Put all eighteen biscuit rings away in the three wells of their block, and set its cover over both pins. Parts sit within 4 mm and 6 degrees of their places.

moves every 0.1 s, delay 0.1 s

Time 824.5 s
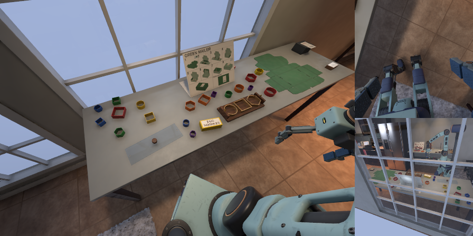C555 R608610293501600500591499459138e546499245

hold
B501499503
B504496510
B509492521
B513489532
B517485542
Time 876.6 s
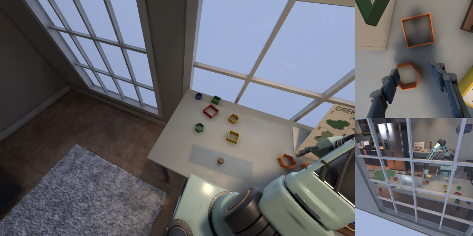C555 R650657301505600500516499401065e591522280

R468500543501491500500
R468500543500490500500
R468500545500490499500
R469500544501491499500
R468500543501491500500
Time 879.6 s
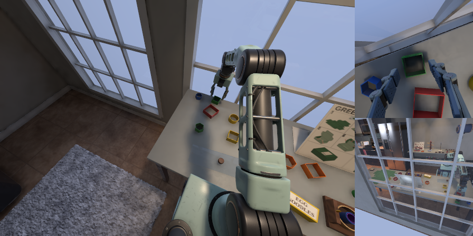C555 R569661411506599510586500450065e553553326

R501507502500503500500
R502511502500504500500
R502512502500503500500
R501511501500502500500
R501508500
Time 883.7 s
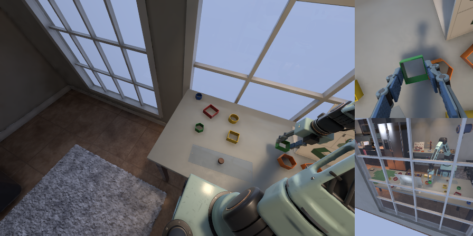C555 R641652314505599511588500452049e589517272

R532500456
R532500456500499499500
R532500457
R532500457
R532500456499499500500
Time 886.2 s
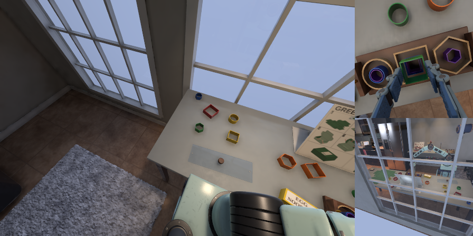C555 R701654232506599511590500457049e619544230

R499512501
R499515500
R500516500500501500500
R500514500
R500511500
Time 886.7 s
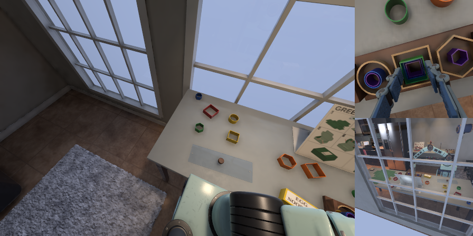C555 R700662232505599511590500456049e621547230

R500507500
R500503500
hold
hold
R500501500500500500511
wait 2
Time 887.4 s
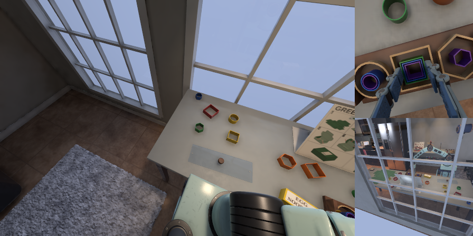C555 R700664232505599511590500456053e622548230

hold
R500494500
R500484501
R494482507500501500500
R484489518500502501500
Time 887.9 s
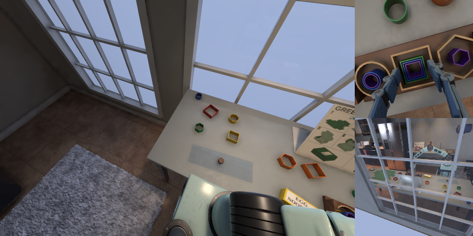C555 R699659233506599511590500456060e620545231

R476495529
R470498536499501500500
R466499540499502500500
R465499541
R465500541500501501500
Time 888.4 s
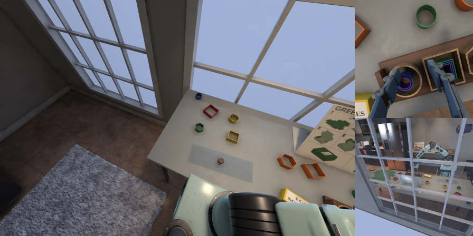C555 R685657250506599510588499453060e612531241

R464500543500502501500
R465500542500502501500
R464500542500501501500
R464500542500501501500
R465500542500502501500
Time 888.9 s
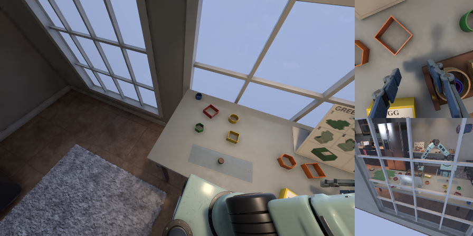C555 R666658273506599509587499451060e603523254

R465500542500502501500
R464500542500501501500
R465500541500501501500
R465500541500502501500
R465500541
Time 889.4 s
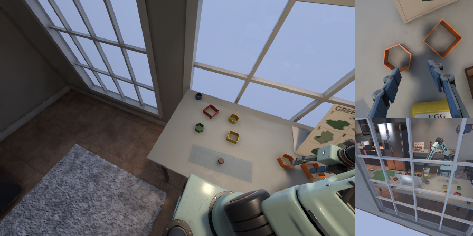C555 R646657296506599509585500448060e593518267

R464500542500501501500
R464500542499502501500
R464500542
R464500543500501500500
R466500541500502500500
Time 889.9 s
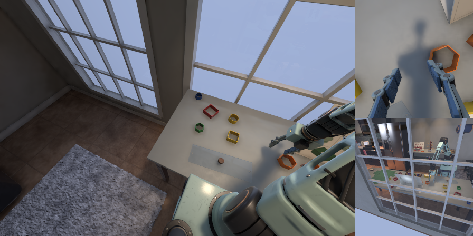C555 R627657319505600508584500445060e582517281

R465500542
R465500542500501501500
R465500541500502501500
R466500541
R466501541500501500500
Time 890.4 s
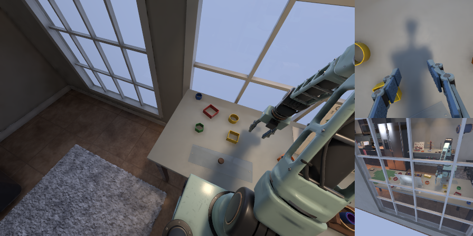C555 R607657342505600507582500442060e570519294

R465501541500502500500
R465500542
R465500541500501501500
R465500542500502501500
R465500543
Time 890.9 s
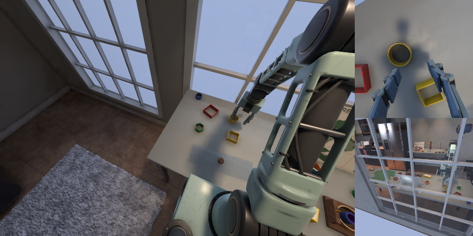C555 R588658364505600506580500440060e559525306

R465500542501501500500
R464500542501501500500
R465500541500502500500
R465500543
R466501542500502501500
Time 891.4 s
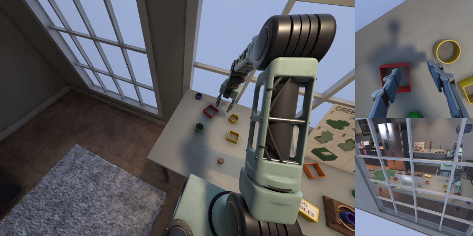C555 R567657389505600505578499437060e548536316

R465501542
R465500542501501500500
R465500542501502500500
R468502540
R471505537501501501500
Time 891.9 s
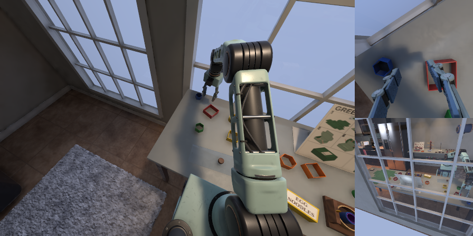C555 R549658410505600505576499435060e540555327

R476507530501501501500
R484509521501502500500
R491507513501501500500
R496503506
hold
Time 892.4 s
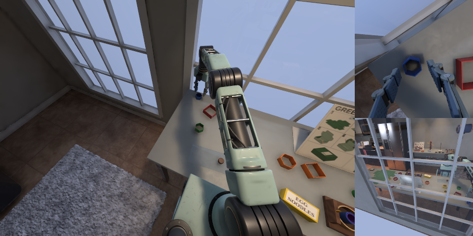C555 R539661421505600504574499433060e537572332

hold
hold
R500504500
R499509499
R499512499
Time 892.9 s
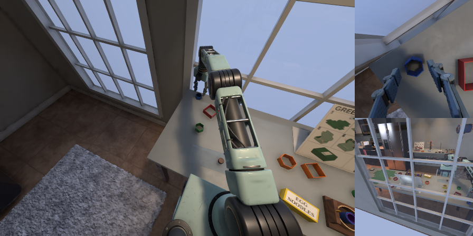C555 R539662421505600505575500433060e537572332

R499512500
R500510500
R500506500
R500502500
R500501500
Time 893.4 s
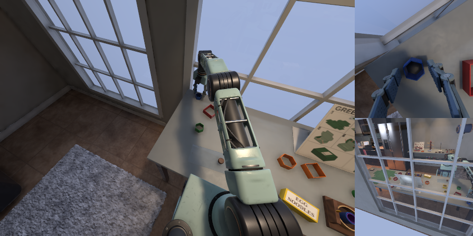C555 R539667421505600505575500433060e537575333

hold
hold
R500500500500500500471
hold
hold
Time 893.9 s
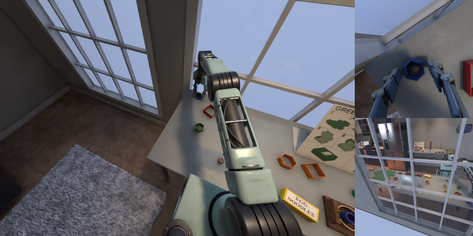C555 R539668421505600505575500433047e537575333

hold
hold
hold
R500498500500501500500
R500489500500502500500
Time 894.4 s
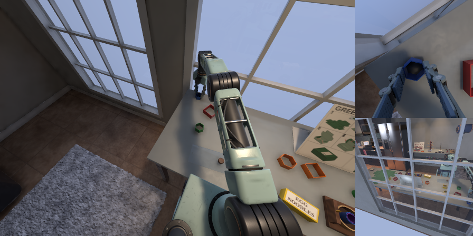C555 R539667421505600505574500433040e537575333

R502479498500503500500
R508470490500504500500
R517466481500504500500
R526471471500504500500
R533481464499505500500
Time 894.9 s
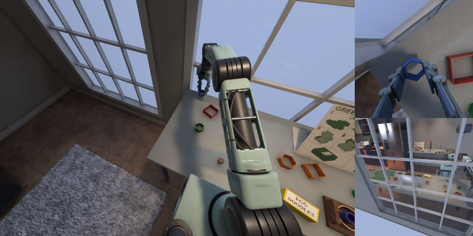C555 R546653414505600506569501428040e539554327

R536489460499505500500
R537494459499505500500
R536497459499504500500
R537499459499505500500
R537499460499505500500
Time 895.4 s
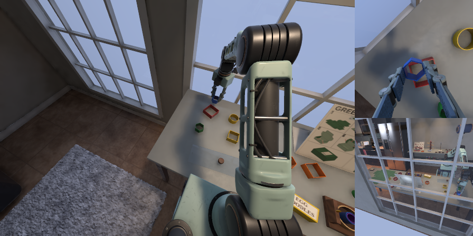C555 R566649392505600505563501422040e546534315

R536500460499505500500
R536500460499504500500
R537500460499504499500
R537500460499505499500
R536500460499505500500
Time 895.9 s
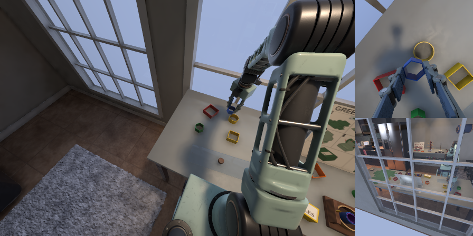C555 R586649370506600505556500417040e555524305

R538500459499505500500
R537500460500505500500
R536500460500504500500
R537500460499504500500
R538499460499505500500
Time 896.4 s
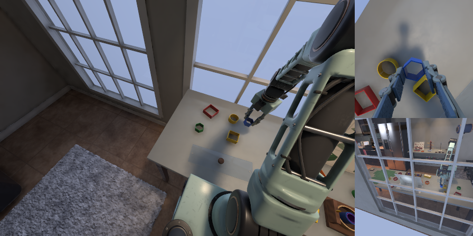C555 R607649348506600504548500412040e564519296

R537500461500505500500
R536500460500505500500
R536500460499505499500
R537500460499505499500
R537500460500504500500
